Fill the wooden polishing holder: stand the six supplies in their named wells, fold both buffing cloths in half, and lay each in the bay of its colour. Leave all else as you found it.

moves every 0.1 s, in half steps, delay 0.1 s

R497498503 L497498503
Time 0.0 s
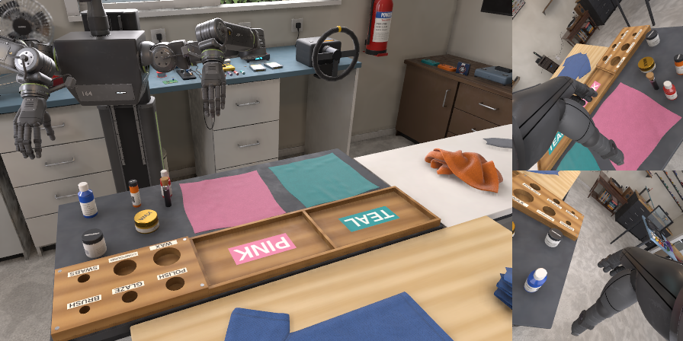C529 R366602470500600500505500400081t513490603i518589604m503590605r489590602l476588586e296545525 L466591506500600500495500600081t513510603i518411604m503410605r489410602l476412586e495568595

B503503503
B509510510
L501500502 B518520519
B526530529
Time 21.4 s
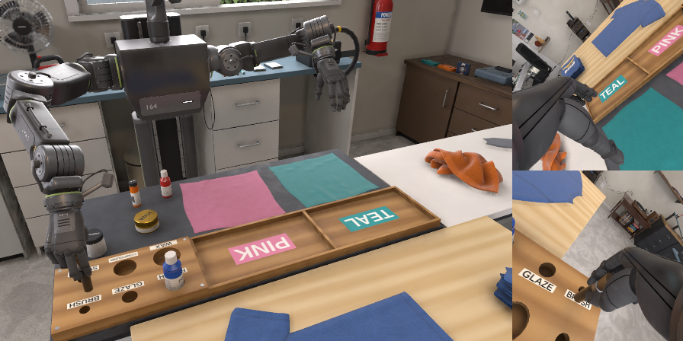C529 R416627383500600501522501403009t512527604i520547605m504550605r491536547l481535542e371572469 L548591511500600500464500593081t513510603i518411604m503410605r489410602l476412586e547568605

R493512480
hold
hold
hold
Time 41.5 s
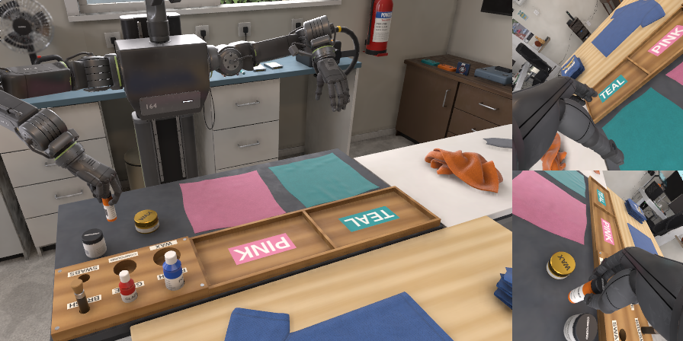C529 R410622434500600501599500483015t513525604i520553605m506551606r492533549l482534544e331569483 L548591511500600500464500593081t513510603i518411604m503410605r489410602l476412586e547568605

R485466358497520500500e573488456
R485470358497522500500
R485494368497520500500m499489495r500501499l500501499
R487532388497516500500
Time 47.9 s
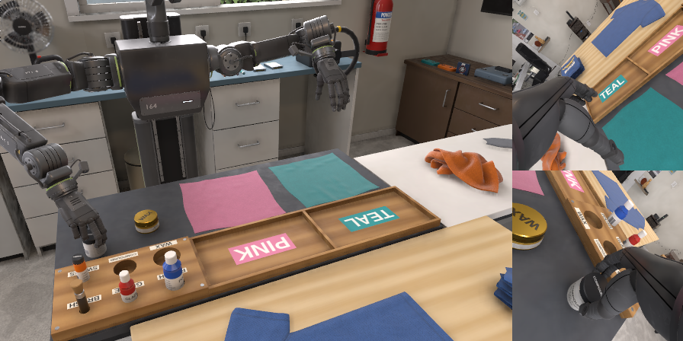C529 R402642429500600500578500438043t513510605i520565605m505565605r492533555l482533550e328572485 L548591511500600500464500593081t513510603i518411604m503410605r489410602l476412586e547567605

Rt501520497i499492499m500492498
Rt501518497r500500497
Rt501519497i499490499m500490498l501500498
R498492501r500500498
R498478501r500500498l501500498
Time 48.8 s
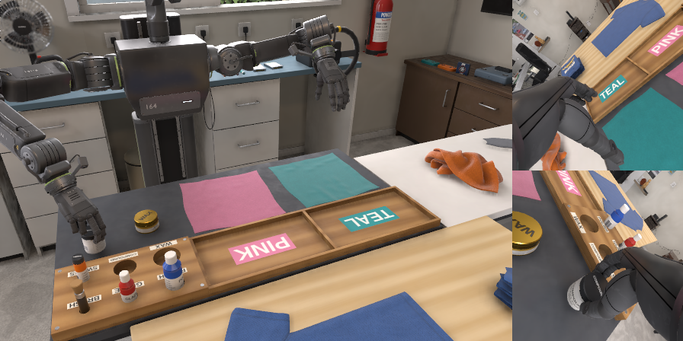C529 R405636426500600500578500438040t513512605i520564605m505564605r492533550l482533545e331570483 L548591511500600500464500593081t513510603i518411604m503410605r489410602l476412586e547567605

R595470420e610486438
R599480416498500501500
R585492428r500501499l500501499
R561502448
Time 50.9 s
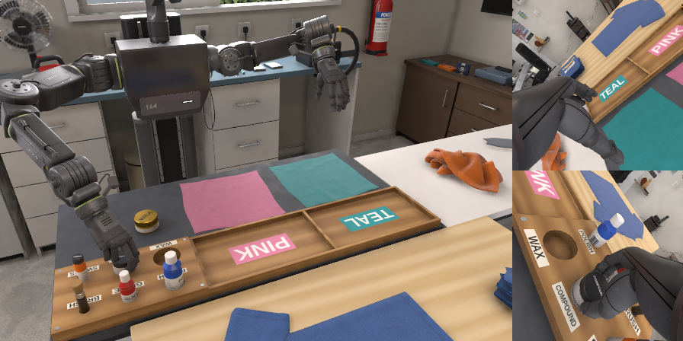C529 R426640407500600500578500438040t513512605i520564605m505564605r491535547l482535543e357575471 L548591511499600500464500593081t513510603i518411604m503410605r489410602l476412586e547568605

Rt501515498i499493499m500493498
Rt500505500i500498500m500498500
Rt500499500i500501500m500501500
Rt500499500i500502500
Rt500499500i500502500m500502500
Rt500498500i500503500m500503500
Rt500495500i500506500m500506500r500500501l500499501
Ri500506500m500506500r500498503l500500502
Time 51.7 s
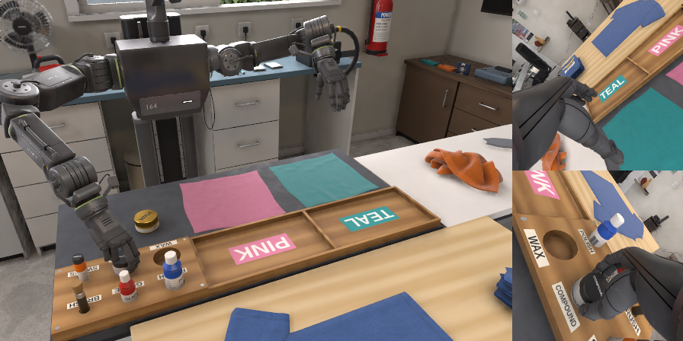C529 R426640407500600500578500438046t513509605i520568606m505567605r491535547l482535543e357575471 L548591511499600500464500593081t513510603i518411604m503410605r489410602l476412586e547568605

Rt500498500r500499505l500499503
Rr500499503l501499505
Rr500500502
Rr500500502
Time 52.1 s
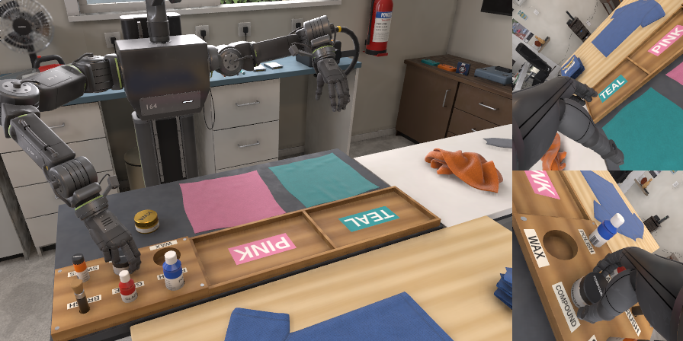C529 R426640407500600500578500438054t513506605i520573606m505572605r492534552l482534547e357575471 L548591511500600500464500593081t513510603i518411604m503410605r489410602l476412586e547568605

R498494501l500499502
R498482501r500500502l500500501
R498468507500502500500t500497500i500504500m500504500r500500502l500500501e498478501
R499458530500504500500t500493500i500507500m500508500e484458509
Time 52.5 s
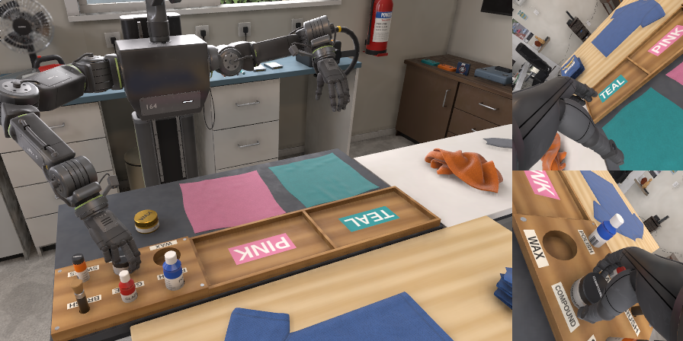C529 R426639407500600500578500438054t513506605i520573606m505572605r492534554l482533549e356574471 L548591511499600500464500593081t513510603i518411604m503410605r489410602l476412586e547568605

R499456561500508500500e468450514
R501472597500510500500r500500501e457446521
R500494621502512499500e447466524
R502512635502514499500e446492522
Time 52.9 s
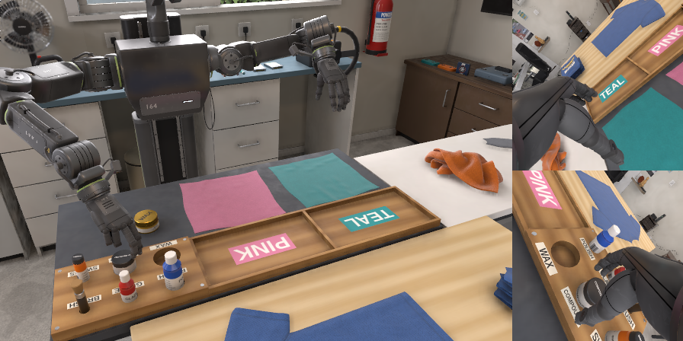C529 R427633417499600499575500434068t513499605i520579606m505580605r492534555l482533550e350565474 L548591511499600500464500593081t513510603i518411604m503410605r489410602l476412586e547568605

R503518639502516499500e453506519
R502520635500516500500e465512514
R501518628500514500500e471510512
R500514602502510499500
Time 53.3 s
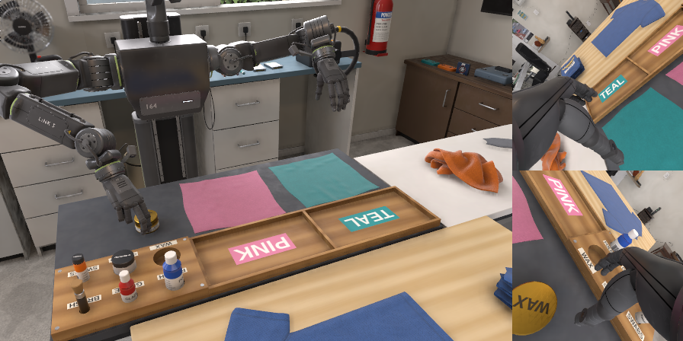C529 R427636439499600499569500428069t513499605i520579606m505580605r492534556l482533550e342567477 L548591511499600500464500593081t513510603i518411604m503410605r489410602l476412586e547567605

R500510574502508499500
R501506541
hold
hold
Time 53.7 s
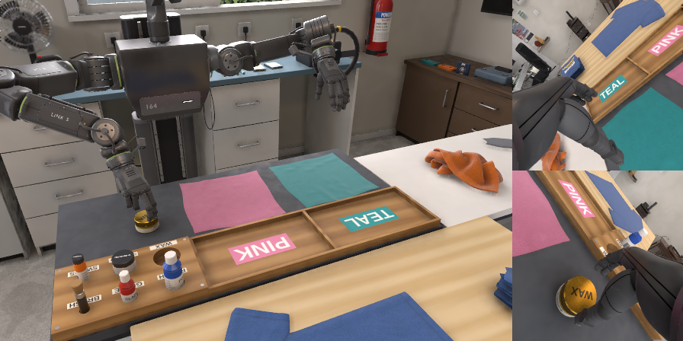C529 R427638451500600500566500425069t513499605i520579606m505580605r492534556l482533550e341568478 L548591511499600500464500593081t513510603i518411604m503410605r489410602l476412586e547567605

hold
hold
R497512503
R497526503t500502500i500498500m500497500
R497538503t500504500i500496500m500495500
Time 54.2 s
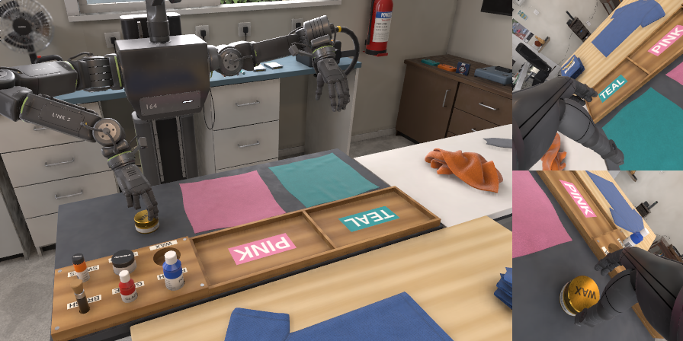C529 R427639451500600500566500425069t513499605i520579606m505580605r492534556l482533550e341569477 L548591511500600500464500593081t513510603i518411604m503410605r489410602l476412586e547567605

R497540503
R497528503t500504500i500496500m500495500
Rt500504500i500496500m500495500
Ri500496500m500495500
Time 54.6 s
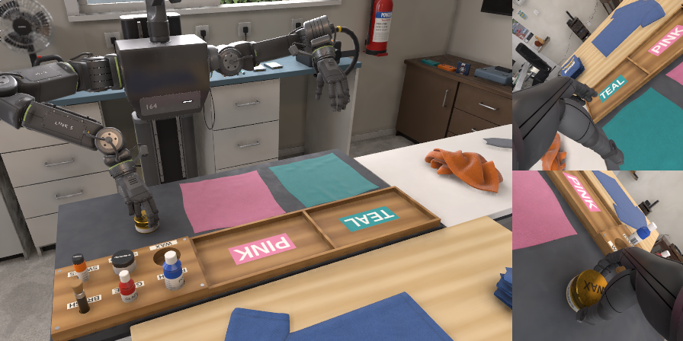C529 R427645452500600500566500425059t513503605i520575606m505574605r492534556l482533550e342572477 L548591511499600500464500593081t513510603i518411604m503410605r489410602l476412586e547567605

Rt500504500i500496500m500495500
Rt500499500i500496500m500501500
R498500501i500496500m500501500
Rt500506500i500499500m500497500r500500499
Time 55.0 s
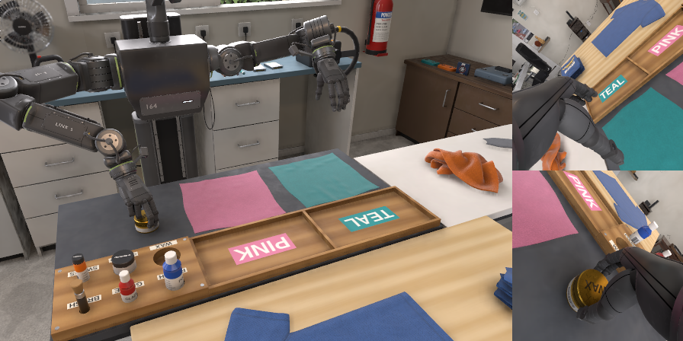C529 R427645452500600500566500425055t513504605i520571606m505572605r492534556l482533550e342572477 L548591511499600500464500593081t513510603i518411604m503410605r489410602l476412586e547567605

Rt500515500i499496500m500492499r500500498l500500498
Rt501521498i499493499m500490498
Rr500500497l501500498
R498492501i499491499m500490498l501500498
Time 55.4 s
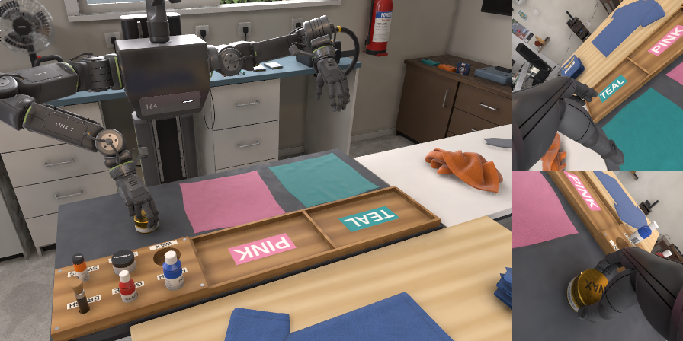C529 R427645452500600500566500425052t513507605i520571605m505571605r492534553l482533548e342572477 L548591511499600500464500593081t513510603i518411604m503410605r489410602l476412586e547567605

R498480501r500500498
R505462490r500500498l500500498
R517446470r500500498l500500498e517466496
R532446442e539460488
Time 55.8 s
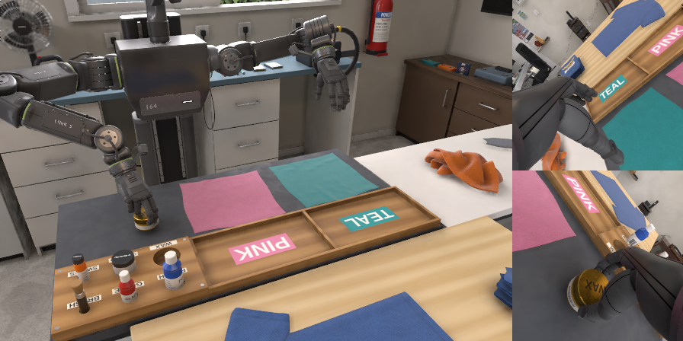C529 R428640450500600500566500425052t513507605i520571605m505571605r492534551l482533546e342570477 L548591511500600500464500593081t513510603i518411604m503410605r489410602l476412586e547567605

R548458415r500500498l500500498
R558472396
R563480386
R563484386r500501499l500501499
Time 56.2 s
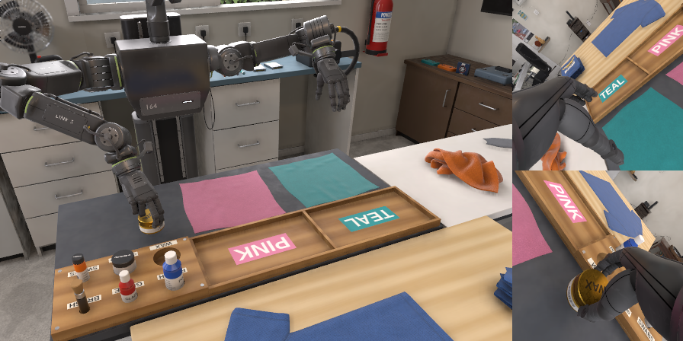C529 R437635434499600501566501425052t513507605i520571605m505571605r492534549l482533544e353566473 L548591511500600500464500593081t513510603i518411604m503410605r489410602l476412586e547567605

R559488390e593510476
R550496408
R535504433
R520510462t500518498r500501499l500501499
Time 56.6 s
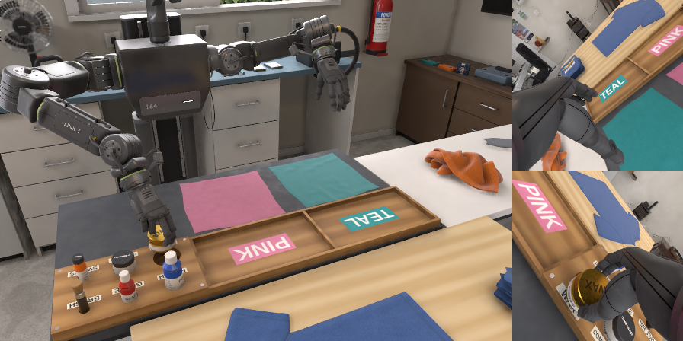C529 R446634418500600501566501425052t513507605i520571605m505571605r492534548l482534543e367568470 L548591511500600500464500593081t513510603i518411604m503410605r489410602l476412586e547568605

hold
hold
hold
hold
R497506500
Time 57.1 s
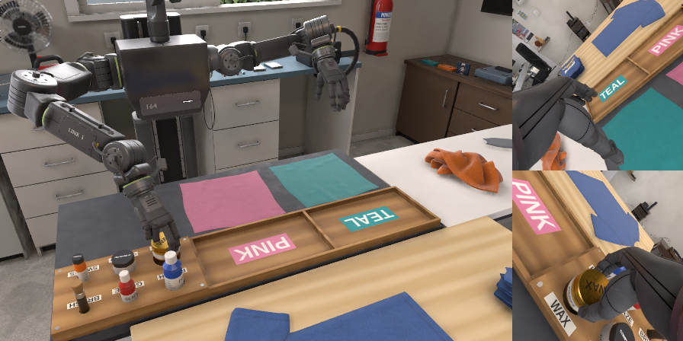C529 R447635416500600500566500425052t513507605i520571605m505571605r492535547l482535542e369569469 L548591511500600500464500593081t513510603i518411604m503410605r489410602l476412586e547568605

R497516497
R497526497
R497532500
R497532503
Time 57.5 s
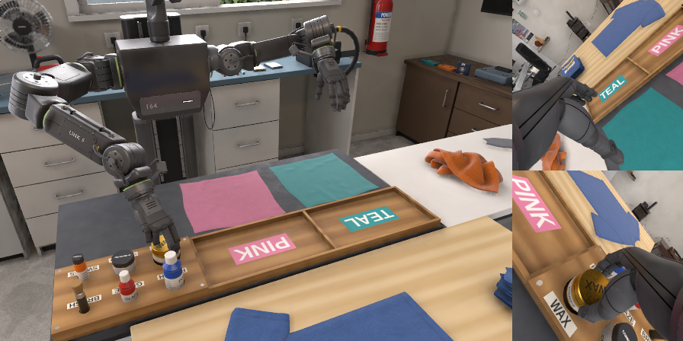C529 R447638415500600500566500425052t513507605i520571605m505571605r492535547l482535542e370571469 L548591511499600500464500593081t513510603i518411604m503410605r489410602l476412586e547568605

R496530501
R496524498
hold
Ri499493500m500493499r499501499
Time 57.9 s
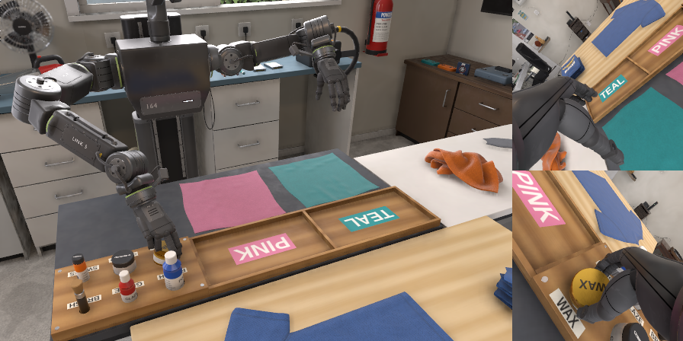C529 R447642416500600500566500425052t514505604i520570605m505569604r492535547l482535542e370573469 L548591511499600500464500593081t513510603i518411604m503410605r489410602l476412586e547567605

hold
hold
R497500500
R498492501
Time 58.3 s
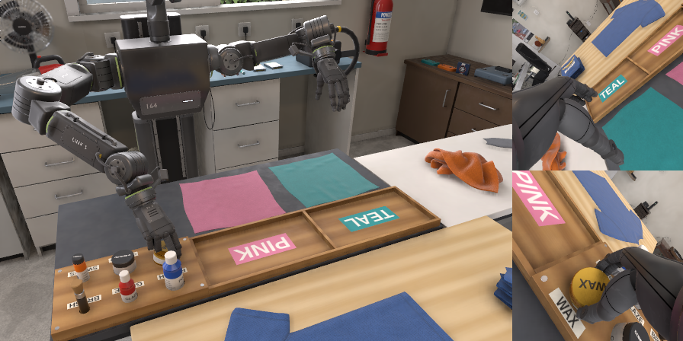C529 R447642416500600500566500425052t513505604i520570605m505569604r491536547l482535542e370573469 L548591511499600500464500593081t513510603i518411604m503410605r489410602l476412586e547567605

R498488501504500499500
R498488501506500498500
R497488500509500495500
R497490500509500495500
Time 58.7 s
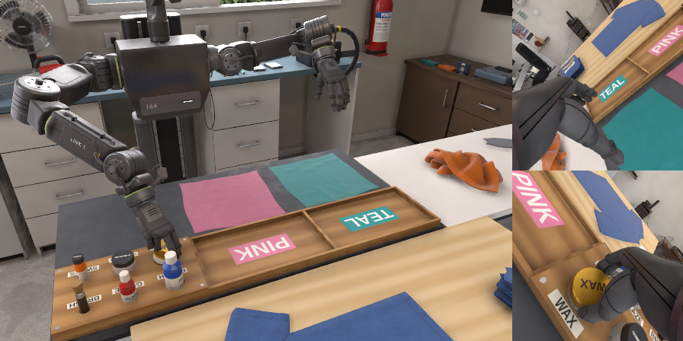C529 R447640416501600503566501425052t513505604i520570605m505569605r491536547l482535542e370573469 L548591511499600500464500593081t513510603i518411604m503410605r489410602l476412586e547568605

R496492498510500494500
R496492498509500492500
R496492498509500492500
R496494501510500494500
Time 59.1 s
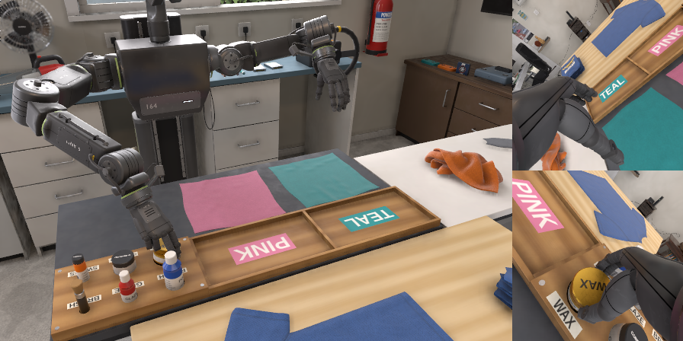C529 R447639415505600508566503425052t512506604i520571605m505569605r491536547l482535542e369574469 L548591511499600500464500593081t513510603i518411604m503410605r489410602l476412586e547568605

R494494500509500495500
R496494498509500495500
R496492498510500494500
R496492498510500494500
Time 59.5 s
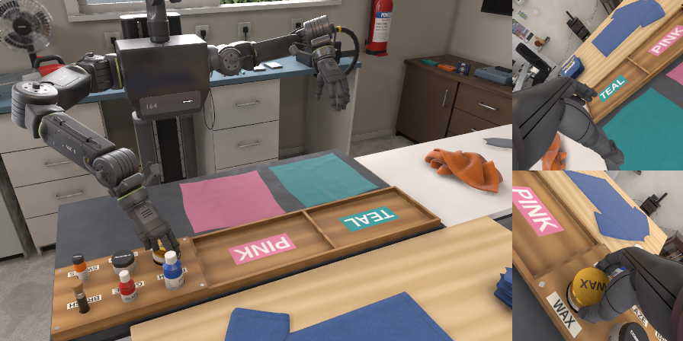C529 R447639415508599514566506425052t512506604i520571605m505569605r491536547l482535542e369576469 L548591511499600500464500593081t513510603i518411604m503410605r489410602l476412586e547568605

R496494498510500494500
R497494500509500495500
R497494500509500495500
R497492500510500494500
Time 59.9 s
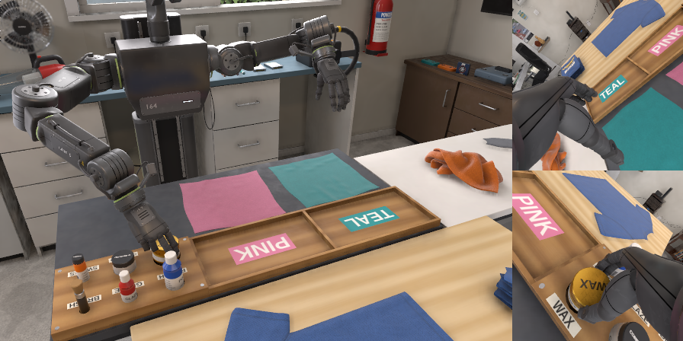C529 R447638415511597520567508426052t512506604i520571605m505569605r491536547l482535542e369577469 L548591511499600500464500593081t513510603i518411604m503410605r489410602l476412586e547568605

R496494498510500494500
R496496498508500494500
R497496500505500496500
hold
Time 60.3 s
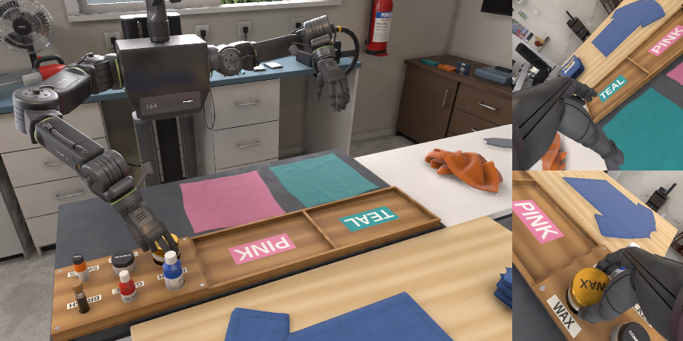C529 R447637414514596525567509426052t512506604i520571605m505569605r491536547l482535542e369579469 L548591511499600500464500593081t513510603i518411604m503410605r489410602l476412586e547568605

hold
hold
R497504503
R497510503e504498499
R497514503e507502499
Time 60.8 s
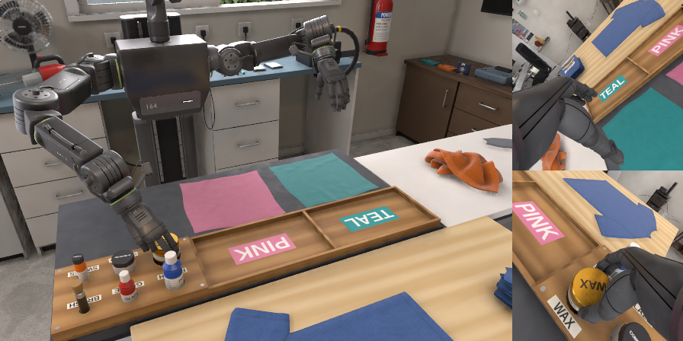C529 R447638415514596525567510426052t512506604i520571605m505569605r491536547l482535542e369579469 L548591511499600500464500593081t513510603i518411604m503410605r489410602l476412586e547568605

R497514503t502519498i499491499
R497512503
R497512503497500500500
R497510503496500498500
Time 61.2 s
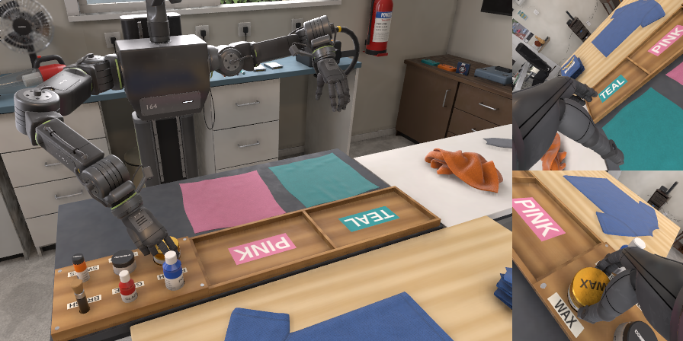C529 R447640415514596525567509426052t513506604i520571605m505569605r491536547l482535542e369580469 L548591511499600500464500593081t513510603i518411604m503410605r489410602l476412586e547568605

R497508503495500497500
R498508504495500497500
R498508504
R497504503496500498500
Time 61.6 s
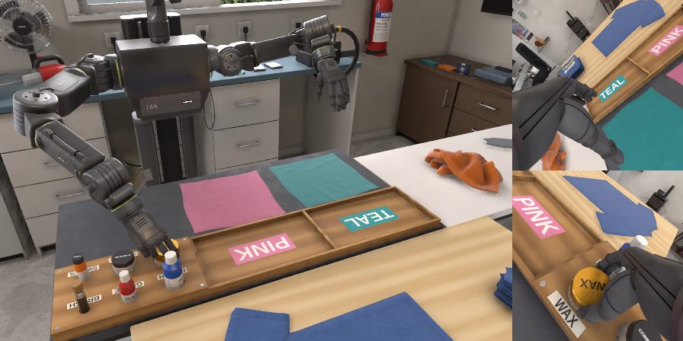C529 R447642415515596522567506426052t513506604i520571605m505569605r491536547l482535542e368580469 L548591511499600500464500593081t513510603i518411604m503410605r489410602l476412586e547568605

hold
R497500503
hold
hold
hold
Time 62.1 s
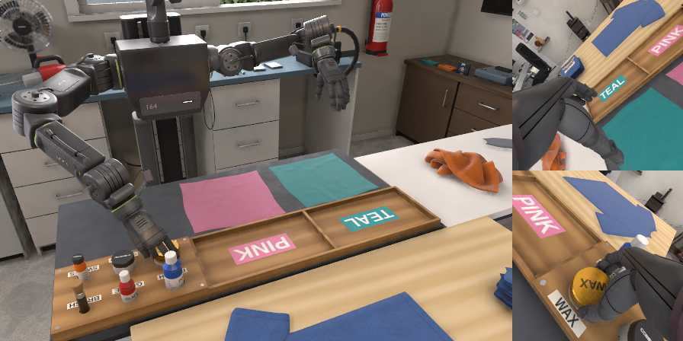C529 R446642415516597521567505426052t513506604i520571605m505570605r491536547l482535542e367580469 L548591511499600500464500593081t513510603i518411604m503410605r489410602l476412586e547568605

Li501500500r500507501l500501501
Lm501500500r500532497l501517506
Li502500500m502500500r501553476l505544499
Lr502547460l506553476
Lr501524458l504536460
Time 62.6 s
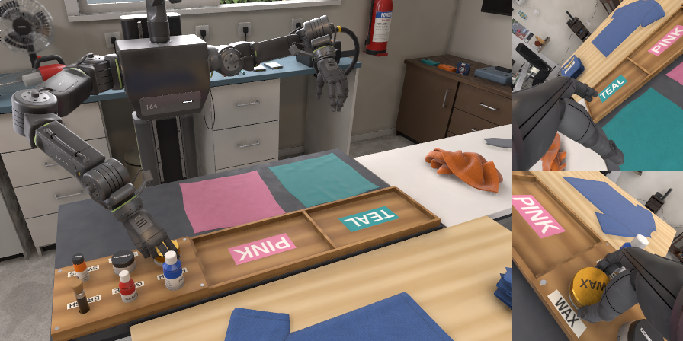C529 R446642415516597521567505426052t513506604i520571605m505570605r491536547l482535542e367580469 L548591511499600500464500593081t513510603i519411604m505410605r491461582l481455585e547568605

hold
Lr500500493l500499485
Lr501500498l500500496
Lr501500498l501500498
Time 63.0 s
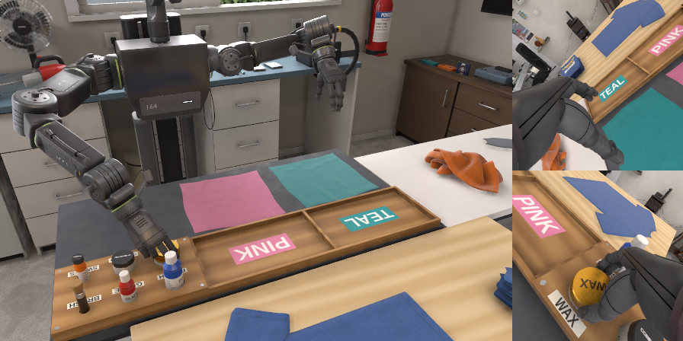C529 R446642415516597521567505426052t513506604i520571605m505570605r491536547l482535542e367580469 L548591511499600500464500593081t513511603i520411604m505410605r492467558l482467552e547568605

L498506504500498500500r500500498
L500516503500496503500
L500530503500492506500l500500499e503520500
L498546501499490508500e503526500
L492560496499488511500e506540495
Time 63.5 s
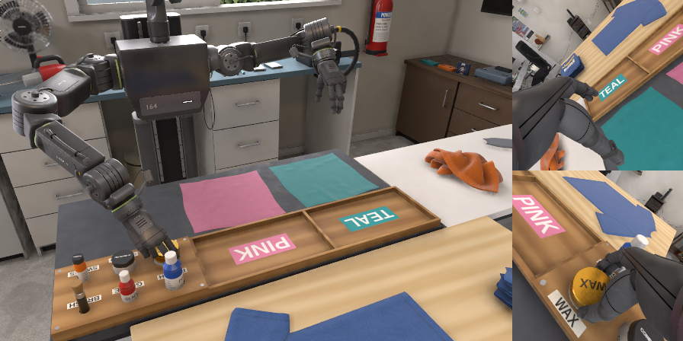C529 R446642415516597521567505426052t513506604i520571605m505570605r491536547l482535542e367580469 L548595511497600500461499592081t513511603i520411604m505410605r491467556l482467550e547571605

L481572490500488513500
L468580480502490514500
L451586470502494514500e510564465
L430584457500498513500e508554451
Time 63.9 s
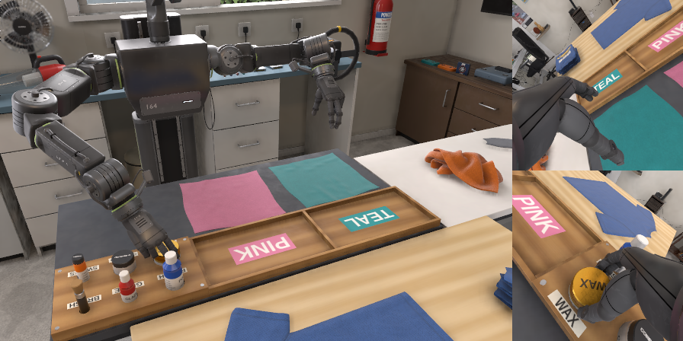C529 R446642415516597521567505426052t513506604i520571605m505570605r491536547l482535542e367580469 L545607509490599500456496589081t513511603i520411604m505410605r491467556l482467550e549583602

L414578447499504508500e508542441
L397570440500508506500e508546423
L387562438498512501500e505540410
L383552442497516497500e503522408
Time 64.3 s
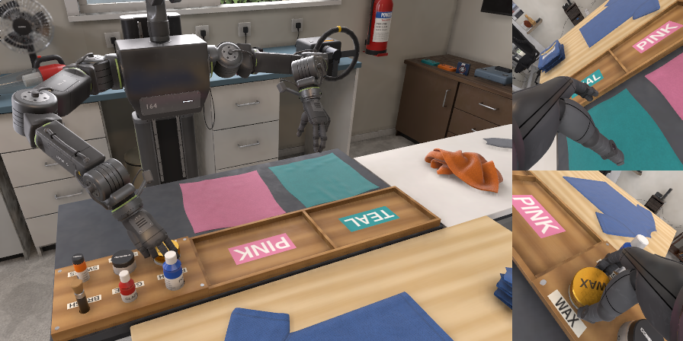C529 R446642415516597521567505426052t513506604i520571605m505570605r491536547l482535542e367580469 L531620500485599500458493590081t513511603i520411604m505410605r491467556l482467550e550590591

L384542449498518491500e501508405
L393532457498520488500e498492408
L405524465498518486500e497486416
L420520476497518484500e493474424
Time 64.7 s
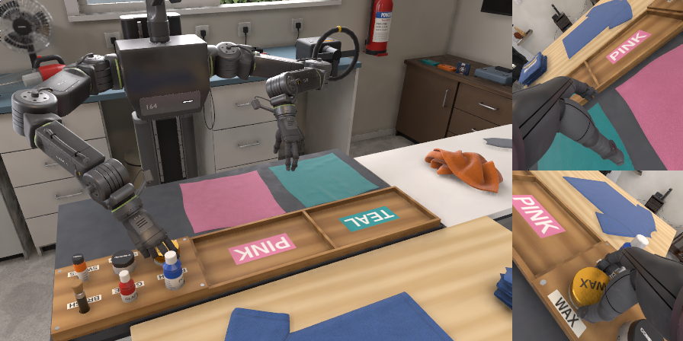C529 R446642415516597521567505426052t513506604i520571605m505569605r491536547l482535542e367580469 L513627491489599501467496594081t513511603i520411604m505410605r491467556l482467550e550590575

L436516483497514484500e494474437
L451512489497512487500e493472448
L466506494499508490500e495480463
L480504498499506493500e495484475
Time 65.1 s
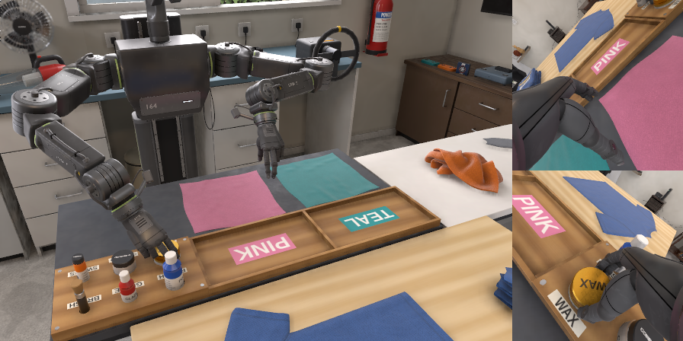C529 R446642415516597521567505426052t513506604i520571605m505570605r491536547l482535542e367580469 L502630488498600500474500597081t513511603i520411604m505410605r491467556l482467550e549585566

Le498492488
L496500501
hold
hold
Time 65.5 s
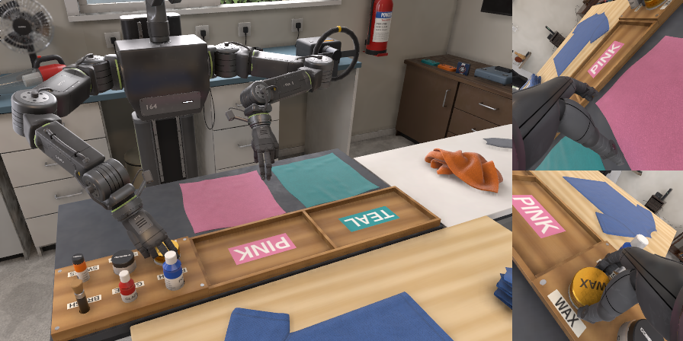C529 R446642415516597521567505426052t513506604i520571605m505570605r491536547l482535542e367580469 L501630488500600499476501597081t513511603i520411604m505410605r491467556l482467550e549584565

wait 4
L498498504
hold
hold
L498498501
hold
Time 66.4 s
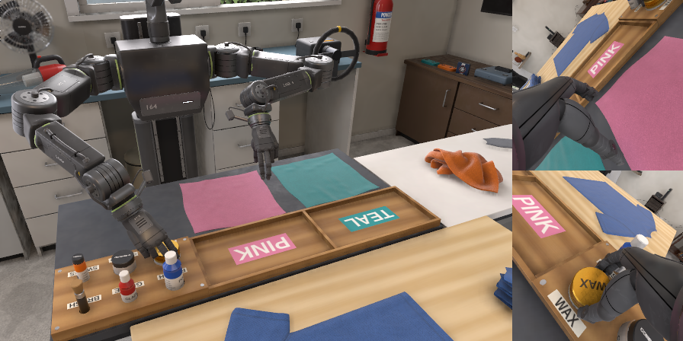C529 R446642415516597521567505426052t513506604i520571605m505570605r491536547l482535542e367580469 L501630488500600499476501597081t513511603i520411604m505410605r491467556l482467550e549584565

hold
Rt500513499i499494500m500495500 L498502501t500497501i500505501m500503500
Rt500504500i500498500m500498500 L498508501t500495501m500505500
R498498501t500499500i500501500m500501500 L497512503m500505500
R498496501 L496514501t500497501i500503500m500502500r500500499
R498484501t500499500i500501500m500501500 L496520501i500501500m500502500
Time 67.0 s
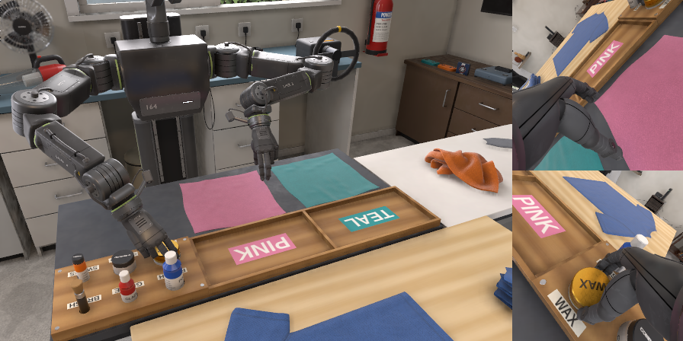C529 R446642415516597521567505426055t513504604i521572605m505570605r491536547l482535542e367580469 L501632488500600499476501597077t513506604i520417605m505415605r491467556l482467550e549585565

R500470506t500499500i500502500m500502500 L498528501m500501500
R503458529497504503500t500495500i500506500m500506500r500500501l500500501 L498534501t500499500i500499500
R508454556495510507500t500490500i500511500m500512500r500499503l500499503 L500538503
R514472591492514509500t500492500r501497504l501497503 L497538503
